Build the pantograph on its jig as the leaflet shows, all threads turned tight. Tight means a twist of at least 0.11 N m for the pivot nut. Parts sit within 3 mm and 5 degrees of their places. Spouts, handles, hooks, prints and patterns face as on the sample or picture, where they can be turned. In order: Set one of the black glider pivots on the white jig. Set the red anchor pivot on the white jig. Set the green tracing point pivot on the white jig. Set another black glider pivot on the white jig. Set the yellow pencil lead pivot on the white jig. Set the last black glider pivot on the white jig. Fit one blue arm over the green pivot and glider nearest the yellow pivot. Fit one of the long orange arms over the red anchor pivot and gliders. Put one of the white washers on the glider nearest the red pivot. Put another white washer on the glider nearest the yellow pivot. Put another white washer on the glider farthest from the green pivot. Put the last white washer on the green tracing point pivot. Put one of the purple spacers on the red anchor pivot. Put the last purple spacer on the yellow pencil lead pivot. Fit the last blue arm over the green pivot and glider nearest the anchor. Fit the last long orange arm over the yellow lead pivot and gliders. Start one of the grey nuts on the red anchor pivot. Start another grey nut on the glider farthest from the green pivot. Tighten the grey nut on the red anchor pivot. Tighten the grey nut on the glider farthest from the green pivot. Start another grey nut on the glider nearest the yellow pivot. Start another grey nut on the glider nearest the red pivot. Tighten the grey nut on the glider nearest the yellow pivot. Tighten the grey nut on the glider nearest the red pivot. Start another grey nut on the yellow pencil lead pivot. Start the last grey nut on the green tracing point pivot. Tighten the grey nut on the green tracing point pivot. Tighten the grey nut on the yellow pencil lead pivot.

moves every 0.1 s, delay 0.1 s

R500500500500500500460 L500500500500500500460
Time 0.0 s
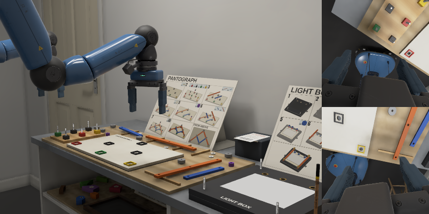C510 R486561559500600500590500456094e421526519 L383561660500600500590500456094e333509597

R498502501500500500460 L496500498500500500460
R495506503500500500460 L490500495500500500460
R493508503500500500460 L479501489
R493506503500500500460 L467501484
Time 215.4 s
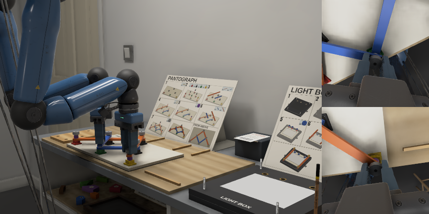C510 R471595562501600500558500418026e406553519 L442595597500600500487500401025e366555611

R499500500500555500500 L500500501501554500500
R500500500501555501500 L500500500501554500500
R500500500501555501500 L500500500500554500500
R499500500500555500500 L500500501500554500500
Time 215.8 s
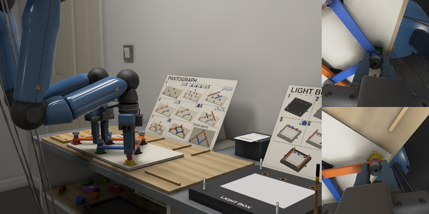C510 R471595562500600500479500402026e406553519 L442595597500600500419500442025e366555611

R500500500500555500500 L500500501501554499500
R500500501501556500500 L500500501500554499500
R500500501500556500500 L500500500500554500500
R500500501500556500500 L500500500500554500500
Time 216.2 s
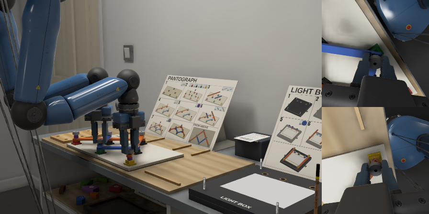C510 R471595562500600500413500450026e406553519 L442595597500600500402500519025e366555611

R500500500500553500500 L500500500500551500500
R500500500500533500500 L500500500500532500500
R500500500500512500500 L500500500500513500500
hold
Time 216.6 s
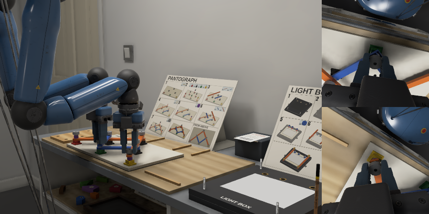C510 R471595562500600500401500516024e406553519 L442595597500600500434500575024e366555611

hold
R500500500500501500521 L500500500500501500521
hold
hold
hold
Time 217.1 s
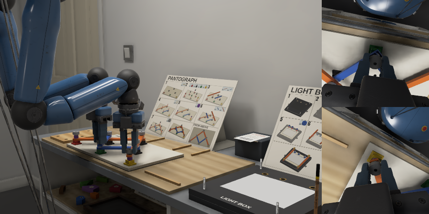C510 R471595562500600500402500518029e406553519 L442595597500600500435500576024e366555611

hold
hold
R500499500 L500499500
R500492500 L500493500
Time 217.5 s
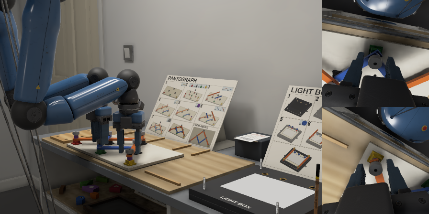C510 R471595562500600500402500518045e406553519 L442595597500600500436500577045e366555611

R501486499500499500500 L499486501500499500500
R508483493500493499500 L493484507500493499500
R517482486501486498500 L486486515500485498500
R526484478501478497500 L476490526499475497500
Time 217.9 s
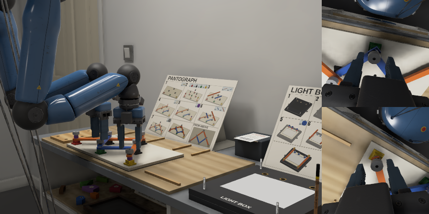C510 R472590561500600500401500514045e407553520 L441590598501600500433501574045e365555611

R532488473500473496500 L468494533499467498500
R530491474499474495500 L465496536499464499500
R525493478499478495500 L464496537500463499500
R518495485499485497500 L464496537500462499500
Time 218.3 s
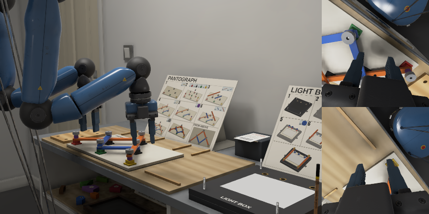C510 R484584550506600502403506478045e410554527 L429587612504600499407504537045e351555613

R511497491499491498500 L465496537500462500500
R505498496499495499500 L464496538500462500500
L464496538500463500500
L465496537500463500500
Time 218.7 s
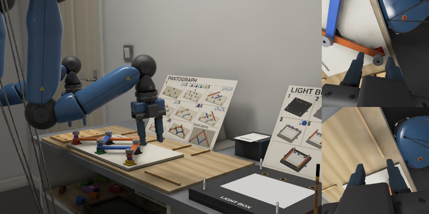C510 R489583545508600502408509463045e412555529 L416585627505600501401505488045e338554609

L467497535500465500500
L471497530500470500500
L477498524500476500500
L485499517501483500500
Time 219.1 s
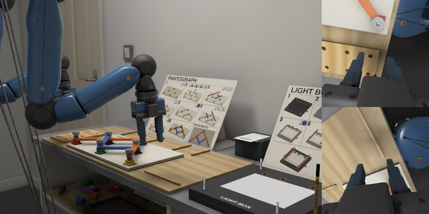C510 R489582545508600502408509462045e412555529 L400583644505600502424506435045e335552601

L491499511501490501500
R500500500 L496499506501495501500
L499500502
L500500500500500500500
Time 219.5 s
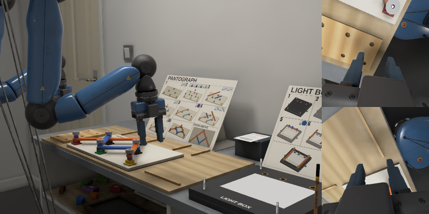C510 R489582545508600502408509462045e412555529 L396583649504600504437506422045e337552598

hold
L500500500
hold
hold
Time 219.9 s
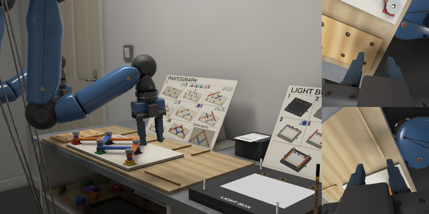C510 R489582545508600502408509462045e412555529 L396583650504600504437506422045e337552598

hold
hold
hold
hold
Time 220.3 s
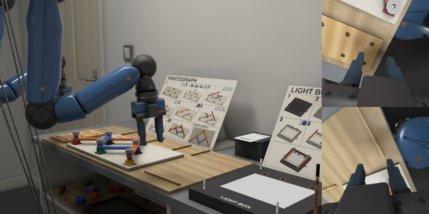C510 R489582545508600502408509462045e412555529 L396583650504600504437506422045e337552598

done
